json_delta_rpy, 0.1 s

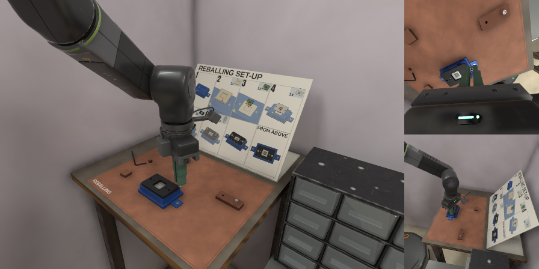R 482 287 68, 0 -1 -100, -8 -100 1, 7. Base. Camera 276 -117 402, 50 75 -44, 83 -55 0

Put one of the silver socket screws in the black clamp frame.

{"arm": {"position": {"x": -5.0, "y": 4.4, "z": -0.5}, "rotation": {"roll": 0.1, "pitch": 0.0, "yaw": 9.2}, "grip": 0.00}}
